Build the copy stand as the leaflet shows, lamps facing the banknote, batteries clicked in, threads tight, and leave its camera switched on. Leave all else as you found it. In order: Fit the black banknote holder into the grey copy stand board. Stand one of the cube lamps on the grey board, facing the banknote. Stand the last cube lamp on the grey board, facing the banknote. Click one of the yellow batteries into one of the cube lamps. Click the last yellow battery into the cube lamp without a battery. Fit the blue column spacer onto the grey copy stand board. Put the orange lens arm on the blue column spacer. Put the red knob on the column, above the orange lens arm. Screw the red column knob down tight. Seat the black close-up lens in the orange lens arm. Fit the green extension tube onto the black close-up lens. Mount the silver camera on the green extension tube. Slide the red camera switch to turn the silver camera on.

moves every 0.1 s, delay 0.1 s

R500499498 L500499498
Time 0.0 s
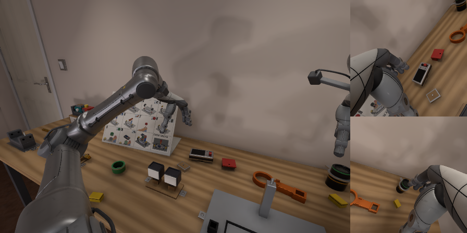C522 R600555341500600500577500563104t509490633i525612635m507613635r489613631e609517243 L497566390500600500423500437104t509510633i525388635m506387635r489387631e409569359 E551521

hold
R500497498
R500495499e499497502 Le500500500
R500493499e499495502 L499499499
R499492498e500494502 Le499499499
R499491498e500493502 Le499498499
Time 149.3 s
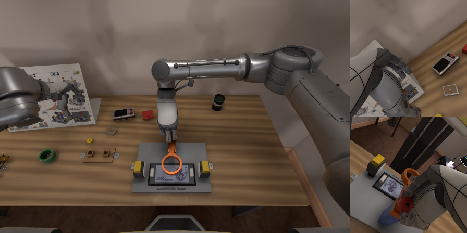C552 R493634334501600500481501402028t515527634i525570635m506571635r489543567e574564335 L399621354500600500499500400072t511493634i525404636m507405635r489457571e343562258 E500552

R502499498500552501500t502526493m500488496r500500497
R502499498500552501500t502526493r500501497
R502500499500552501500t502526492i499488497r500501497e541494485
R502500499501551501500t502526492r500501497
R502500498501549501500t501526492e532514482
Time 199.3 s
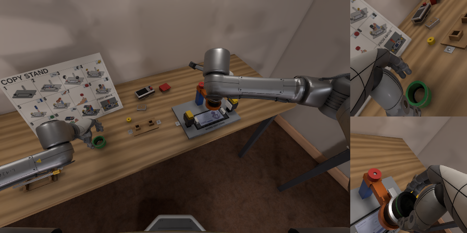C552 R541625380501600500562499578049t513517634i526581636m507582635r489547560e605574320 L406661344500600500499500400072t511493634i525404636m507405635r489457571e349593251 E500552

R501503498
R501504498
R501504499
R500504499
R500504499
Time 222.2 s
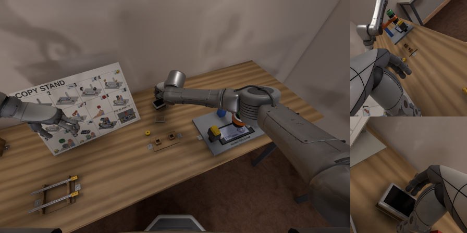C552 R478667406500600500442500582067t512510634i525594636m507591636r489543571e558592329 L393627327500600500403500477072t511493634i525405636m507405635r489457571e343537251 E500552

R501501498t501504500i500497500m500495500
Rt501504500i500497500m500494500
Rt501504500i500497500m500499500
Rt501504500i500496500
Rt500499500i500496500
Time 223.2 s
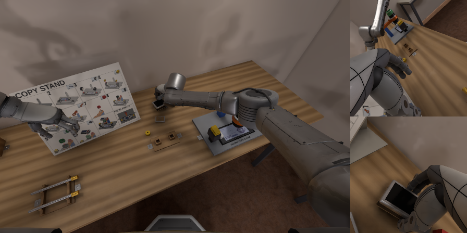C552 R478668406500600500442500582054t513516634i526586635m507586635r489544570e557593328 L393627327500600500403500477072t511493634i525405636m507405635r489457571e343537251 E500552

R502494498500499500500t501524496r500500497
R504489497t502525495i499486498m499486497r500500497
R511482494500497500500t502525495r500500497
R519476490500495501500t502525495i499487498r500500497
R529471485500492501500t501525495r500501497e541479503
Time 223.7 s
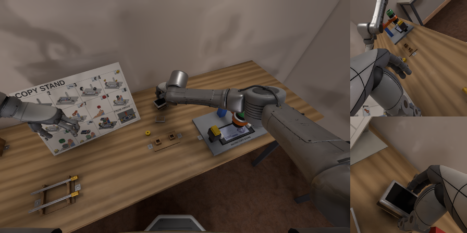C552 R482662403500600500439500579053t513516634i526585635m507585635r489544565e566590329 L393627327500600500403500477072t511493634i525405636m507405635r489457571e344537251 E500552

R537468480500490500500t501525495r500501497e549473501
R541467478500489500500t501525495r500501497e551471498
R542469477499489500500t501525495r500501498e548470495
R543469477499488500500t501525495
R543468477499488500500t501525495m500487497r500502499
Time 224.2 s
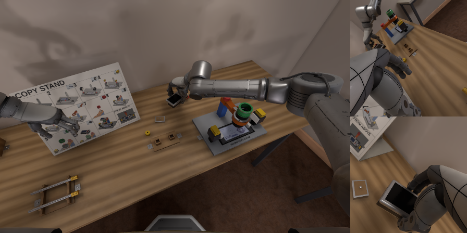C552 R503646393500600501424499566053t513516634i525585635m507585635r489545561e593575326 L393627327500600500403500477072t511493634i525405636m507405635r489457571e343537251 E500552

R543468478499488500500t501525495
R543468477499488500500t501525495
R543469477499488500500t501525495
R543468477499488499500t501525495
R543468477499488499500t501525495
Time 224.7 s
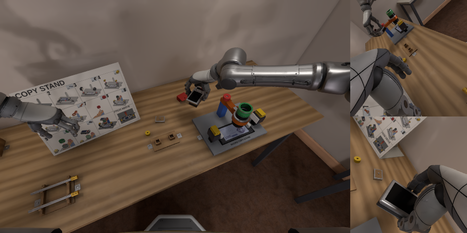C552 R525630381500600501412499548053t513516634i526585635m507585635r489547560e615557317 L392627327500600500403500477072t511493634i525405636m507405635r489457571e343537251 E500552

R543468477499488500500t501525495
R543468477499488500500t501525495e526471474
R543469477499488500500t501525495
R543471478499489500500t501525495
R543475478498489500500t501525495
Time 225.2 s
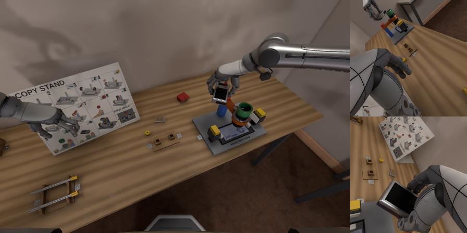C552 R547614369500600501404499528053t513516634i526585635m507585635r489547560e630544301 L392627327500600500403500477072t511493634i525405636m507405635r489457571e343537251 E500552

R542485478498488500500t501525495
R540495479499489500500t501525495
R534505482499491499500t501525495
R527512486499493499500t501525495e507502489
R516512491t501525495e503501495
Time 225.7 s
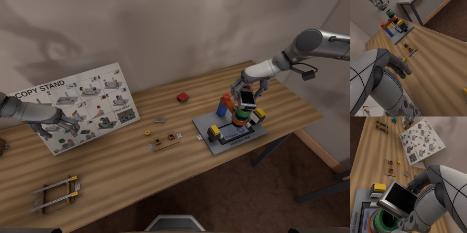C552 R566614360500600500401500510053t513516634i526585635m507585635r489547560e637542289 L392627327500600500403500477072t511493634i525405636m507405635r489457571e343537251 E500552

R508508495500498500500t501525495
Rt501525495
Rt501525495
R500499499t501525495
Rt500525495
Rt500525495
Rt500525495
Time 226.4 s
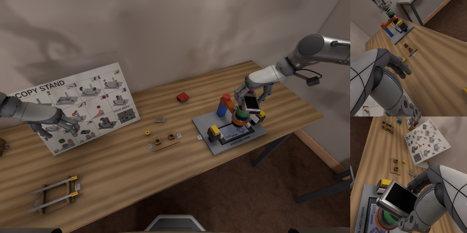C552 R568616359500600500400500509053t513516634i526585635m507585635r489547560e638543289 L392627327500600500403500477072t511493634i525405636m507405635r489457571e343537251 E500552

Rt500525495
R499499499t500525495
Rt500525495
Rt500525495
Rt500525495
Rt500525495
Rt500525495
R500500499t500525495
R500502499500501500500t500525495
R500504498t500525495
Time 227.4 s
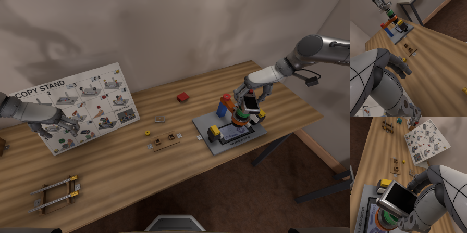C552 R567617359500600500400500509053t513516634i526585635m507585635r489547560e638543289 L392627327500600500403500477072t511493634i525405636m507405635r489457571e343537251 E500552

R500504498t500525495
R501503499t500525495
R501503499t500525495
R500503499t500525495
R500503499t500525495
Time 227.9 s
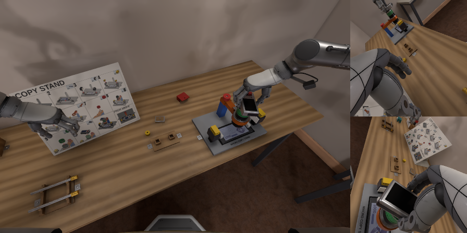C552 R567620359500600500400500509053t513516634i526585635m507585635r489547560e638544289 L392627327500600500403500477072t511493634i525405636m507405635r489457571e343537251 E500552

R500503499t500525495
Rt500526495
R501499499t500526495
Rt500526495
Rt500526495
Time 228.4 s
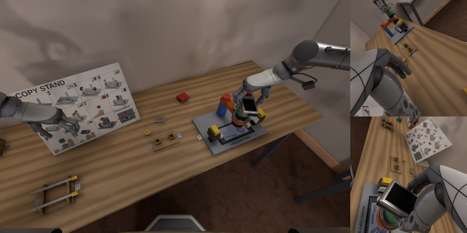C552 R568620359500600500400500509052t513516634i526585635m507585635r489547560e638544289 L392627328500600500403500477072t511493634i525405636m507405635r489457571e343537251 E500552

Rt500526495
Rt500526495
R500499499t500526495
R500499499500502500500t501533492i499484497m499484496
R500499499500508500500t502539489i498481496m499481495
R501499499500517500500t502539489
R502500499500528499500t502539489
